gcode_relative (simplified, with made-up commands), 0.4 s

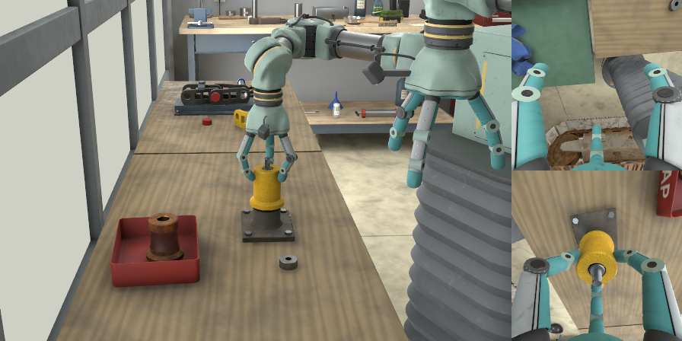R 392 -363 980, 0 0 -100, 44 -90 0, 52, tips 0 -36 146, 30 18 146, -27 15 146. L 421 152 1173, 0 0 -100, 0 -100 0, 142, tips 0 82 147, 71 -41 147, -71 -41 147. Base. Camera 1002 746 1448, -44 -83 -34, -89 46 0

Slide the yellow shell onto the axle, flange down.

T1 G91 G1 X0.1 Y0.0 Z0.0 A0.0 B0.0 C0.0 S142.0
T1 M100 (thumb) 0.0 -50.9 0.3
T1 M100 (index) 50.9 32.3 4.2
T1 M100 (middle) -45.7 26.9 1.4
